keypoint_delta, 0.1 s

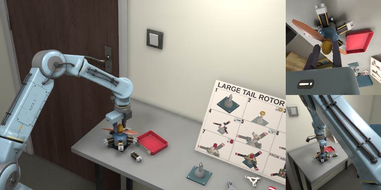R -66 987 1283, 0 100 1, 73 0 69, 35. Camera 1092, 1 54 84, 100 -2 0

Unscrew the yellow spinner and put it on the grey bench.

R503500493489500522514500480
